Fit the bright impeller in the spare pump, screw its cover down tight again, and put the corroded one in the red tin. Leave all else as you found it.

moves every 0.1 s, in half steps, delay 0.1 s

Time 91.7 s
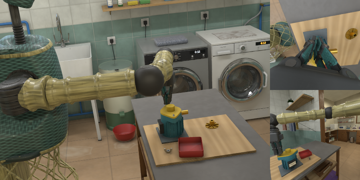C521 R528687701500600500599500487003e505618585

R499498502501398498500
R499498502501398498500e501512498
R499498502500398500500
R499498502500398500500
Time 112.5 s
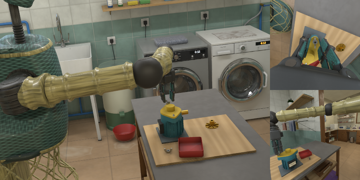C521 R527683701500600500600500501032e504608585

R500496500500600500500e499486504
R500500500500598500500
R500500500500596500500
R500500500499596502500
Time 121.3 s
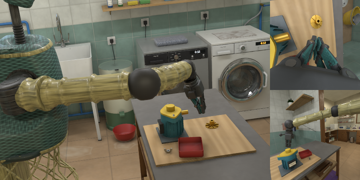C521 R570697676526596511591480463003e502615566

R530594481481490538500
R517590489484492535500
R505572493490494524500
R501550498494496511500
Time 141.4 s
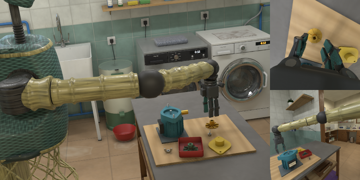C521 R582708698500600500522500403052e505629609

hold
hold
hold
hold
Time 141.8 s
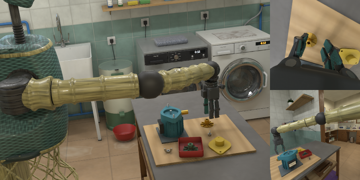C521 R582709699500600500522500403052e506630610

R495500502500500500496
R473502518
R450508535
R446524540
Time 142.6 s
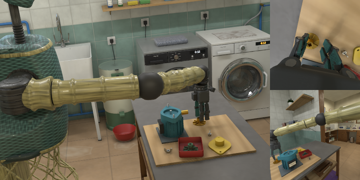C521 R571716707500600501522501403049e505633610

hold
hold
hold
R500490487496500501510
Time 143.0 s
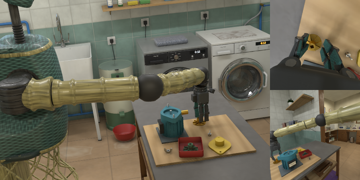C521 R571717708500600502522502402050e505634610

R500462487494498498507
R501444496496498499500
R499448502
R499470502
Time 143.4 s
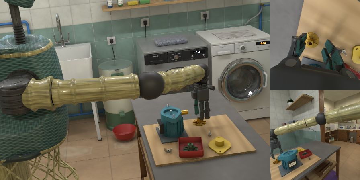C521 R571709706500600500522500403059e506628609

hold
hold
R500500500
hold
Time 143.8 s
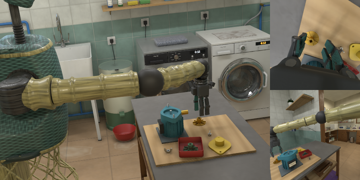C521 R571707706500600500522500403059e506627609

hold
hold
R489516507500500500488
R478532516
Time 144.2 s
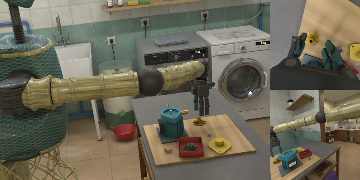C521 R571707707500600500522500403059e506628609

R480544514
R494544506
R497540501
R497532501
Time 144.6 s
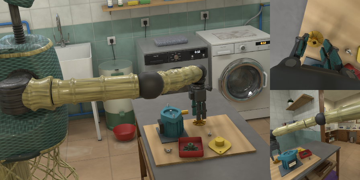C521 R568716709500600500522500403047e505632611

R499518502
Re499512497
hold
hold
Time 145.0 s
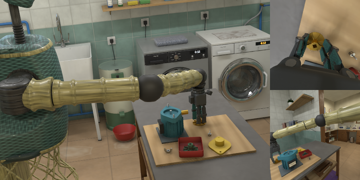C521 R568720709500600500522500403047e505635611

R500498500501500498460
R500500500500500500460
R500500500500500500460
R500500500500500500471
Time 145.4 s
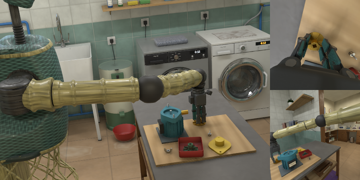C521 R568720709500600500522500403021e505635611

hold
hold
R500496500
R498472499501504496500
R498444499505508493500
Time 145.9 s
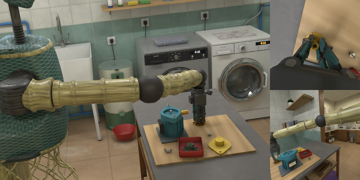C521 R568719709500600500522500402021e505633610

R497420497513514481500
R493410495521520469500
R488404492526524462500
R477402486529526466500
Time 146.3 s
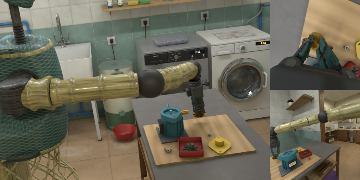C521 R567702708519598510511508401021e506620594

R460402475523528483500
R441406463515532499500e487446428
R424426450509534511500e486458436
R411452444502532520500e485468440
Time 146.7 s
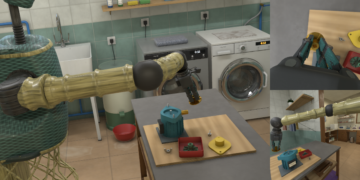C521 R557682702533593519490523403021e503607577

R410476443493530532500
R415496445484526541500
R422510452481524542500
R430520459481520536500
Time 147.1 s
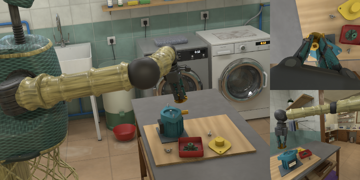C521 R538678690514599508466512407021e501604570

R453530471488514523500
R477536486494508511500
R493526495
hold
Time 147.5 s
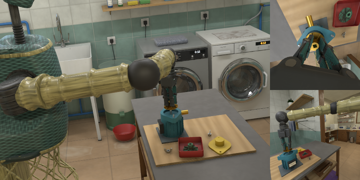C521 R530684684501600500456501410021e501606570

R497498501499500502500
R497498501
hold
hold
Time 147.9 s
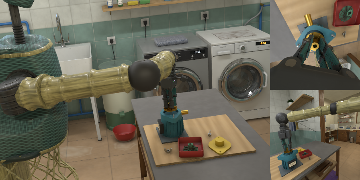C521 R529685685500600500456500410021e502606570

hold
R500504500
R500510500
R500512500
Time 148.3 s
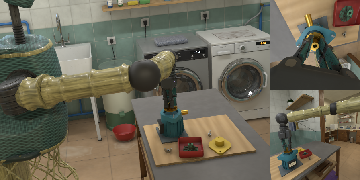C521 R530686685500600500456500410021e502607570

R499510502
R499510502
R500510500
R500512500e501514496
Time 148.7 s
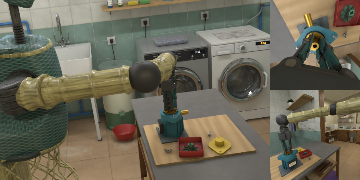C521 R530688685500600500456500410021e502608571

R500514500
R500516500
R500518500
R500520500
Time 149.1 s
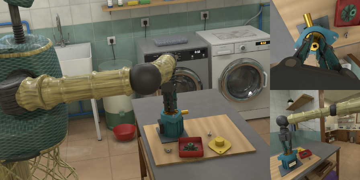C521 R530690685500600500456500410021e502610571

R500520500
R500520500
R500518500
R500520500
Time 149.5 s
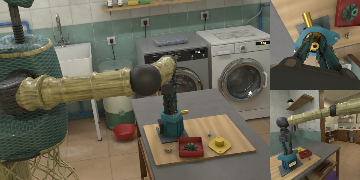C521 R530692685500600500456500410021e502611571

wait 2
R500514500
R500508500
R500502500
R500498500
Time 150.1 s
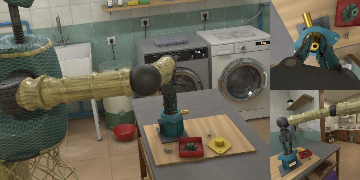C521 R530692685500600500456500410021e502611571

R500496500
hold
hold
R500496500500500500540
R500494500500500500540
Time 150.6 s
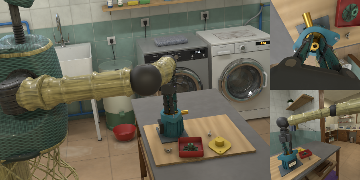C521 R530692685500600500456501410024e502611570

R500496500500500500540
R499496502
R500480500
R501458498501498498500
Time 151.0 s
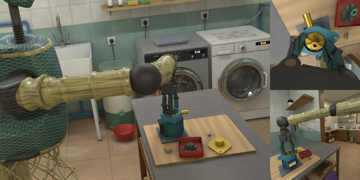C521 R530690685500600500456501410064e502609570

R517438487505490485500
R537436473510482472500e480464447
R561466451513478462500e476488424
R581504437512474460500
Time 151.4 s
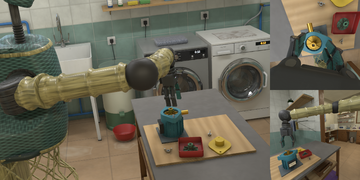C521 R537678679518598508468513406064e498603560

R592530430505472468500
R593538426495470477500
R593542426488470485500
R593542426484470490500
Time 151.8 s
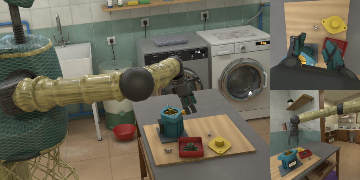C521 R557685664533594512492516402064e495607548

R594546425483470494500e497526484
R591550428484470499500e501532492
R572564440486474497500e503538497
R556576456489478494500
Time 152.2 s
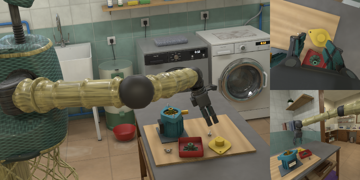C521 R576696649533594509514505401064e494613546

R529570476492484493500
R514552490496490492500
R503530499
R500510500
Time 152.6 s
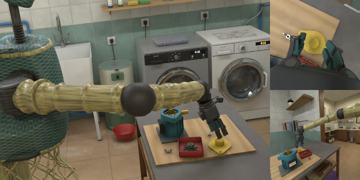C521 R580708645536593509522501403064e495619546

hold
hold
R500524500
R502546501
R502554501
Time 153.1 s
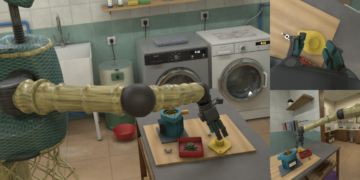C521 R580711645536593509522500402064e495621547

R501546503498498499500
R499526502
R499508502500500500500
hold
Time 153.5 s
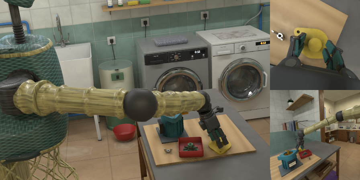C521 R581719646536593508523500403064e496624548

hold
R500498500500500500460
R498498499500500500460
R498498499500500500460
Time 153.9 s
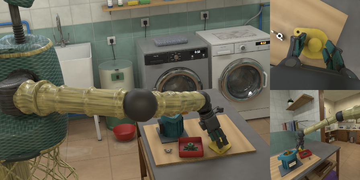C521 R580719646536593508523500403046e496624548

R500500500500500500460
R500500500500500500490
R500500500500500500490
R500488500500500500490
R499464502500498500500
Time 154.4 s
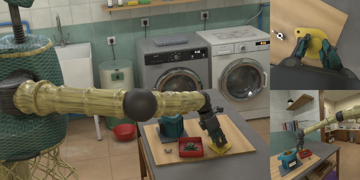C521 R580718645536593508523500403040e496624548

R496432505500496500500
R489404509500494500500e492454487
R477394517500492500500e490448486
R465396528498490499500e491446490
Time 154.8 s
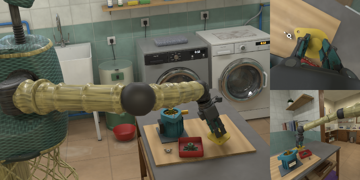C521 R578701647536593510527500404040e494615545

R451404538498488499500
R437416548500488500500
R425432557502488501500
R417448562499488502500
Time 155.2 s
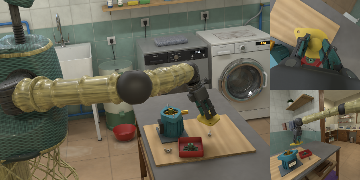C521 R565683657535593513535500406040e493604545

R414462565499488502500
R411472568500488500500e506478525
R408482570500488500500e509488529
R406488569500490500500
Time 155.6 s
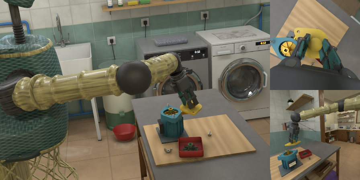C521 R546677671534593516543499410040e494599550

R411496567500490500500
R422504560500492500500
R443514544501494503500
R469526523
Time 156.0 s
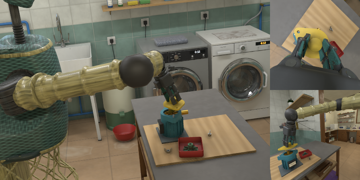C521 R530678683533593517548499412040e496597558

R489526507500498500500
R497512501
hold
hold
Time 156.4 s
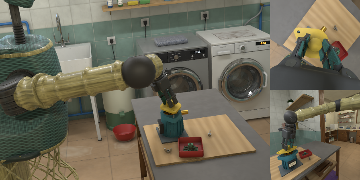C521 R529681684533593518549499413040e497599559

hold
R499504502
R499510502
R497512501
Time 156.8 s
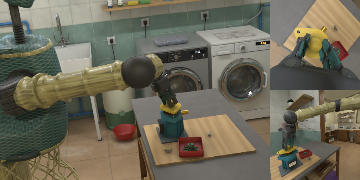C521 R529683685533593518549499413040e497599559

R498510499
R498510499e503514499
R500510500
R500512500
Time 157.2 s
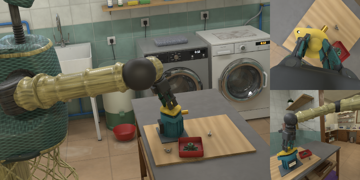C521 R529685684533593518549499413040e498602559

R499512502
R497512501
R500512500
hold
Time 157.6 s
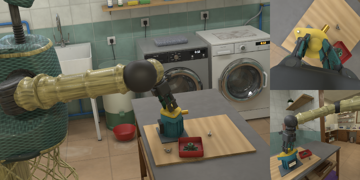C521 R529688685533593518549500413040e498603559

hold
hold
R500504500500500500515
R500502500
hold
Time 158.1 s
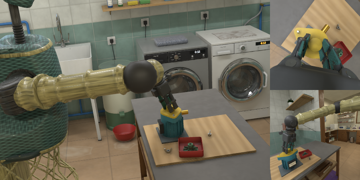C521 R529688685533593518549500413052e498604559

R498494499
R498478499498498499500
R498462495496492499500
R494460468484464499500
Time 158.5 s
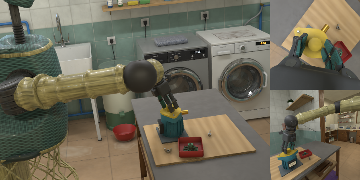C521 R529685684533593518550499413055e497601559

R489466439473436497500e474462453
R489480422469418491500e468470438
R486494417466410488500e467476436
R488506418465406486500
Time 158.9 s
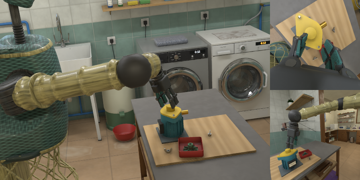C521 R526680671529594515584482449055e491594547

R488514424465406486500
R488522426465406486500
R489532428466404488500e472496452
R490544437467404493500e479504463
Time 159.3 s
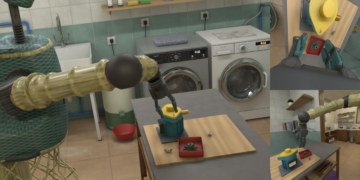C521 R524683655531594512592468521055e484591535

R492554449467408497500e488504479
R492558461469412504500e497486503
R493560470471418515500e508476526
R494560481475426523500
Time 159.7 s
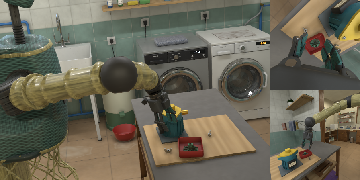C521 R522695644523597509556480580055e483589534

R496560486481434525500
R497556490485442524500
R498546495490454518500
R497532501494466511500
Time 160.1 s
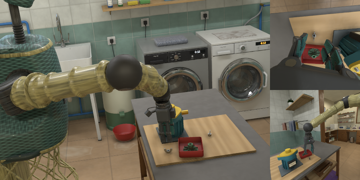C521 R521708641503600502515498599055e488594540

R497516501
R500504500500496500500
hold
hold
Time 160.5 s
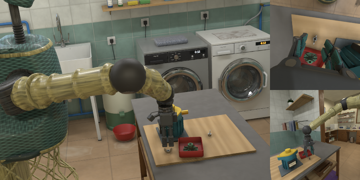C521 R521711641500600500504500600055e489596541

R499520502500500500476
R497540501
R498548499
R500540500
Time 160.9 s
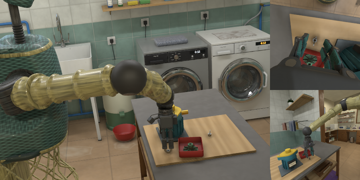C521 R521716641500600500504500600032e490599542

R500522500
hold
R499500502
hold
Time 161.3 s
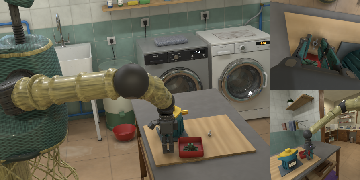C521 R521720641500600500504500600031e491601543

hold
R500498500
hold
R500496500
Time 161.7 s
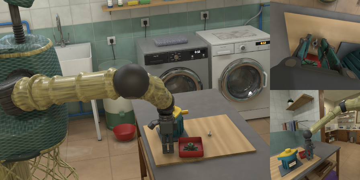C521 R521721641500600500504500600031e491601543

hold
hold
hold
R499500502500500500468
hold
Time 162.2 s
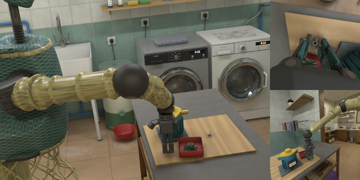C521 R521720641500600500504500600031e491601543

R500500500
hold
hold
hold
